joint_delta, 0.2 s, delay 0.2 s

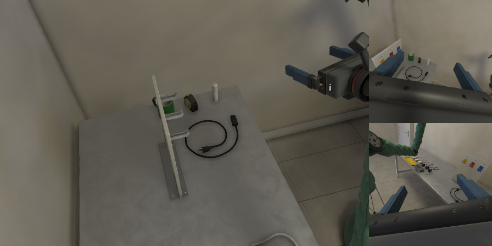R joints 46 29 -13 126 -65 76 -44, 564 -86 434, -17 97 -17, 88 23 41, 110. L joints 31 69 35 124 -85 83 12, 515 529 620, 87 -41 -27, -43 -90 0, 110. Torso joints 604. Camera 348 1122 1079, 47 -48 -74, -78 -61 -10

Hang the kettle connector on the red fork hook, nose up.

R500500500501500500501500 L479477406511424415490500
